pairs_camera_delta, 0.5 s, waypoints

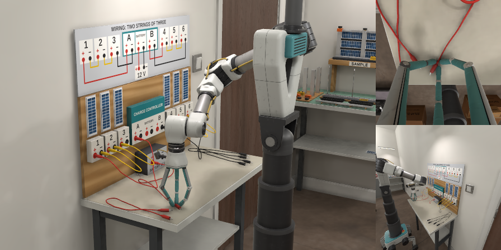R -42 286 1993, -1 96 27, 87 -13 47, 12, tips 0 -13 200, 10 6 199, -10 7 199. Base. Camera 1631, 0 -96 -27

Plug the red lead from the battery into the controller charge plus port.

position x=+0 y=+1 z=+0 grip=-12 thumb thumb_x=+0 thumb_y=+0 thumb_z=+0 index index_x=-8 index_y=-5 index_z=+0 middle middle_x=+6 middle_y=-4 middle_z=+0 | base forward=+0 left=+0 turn_left=+0.0
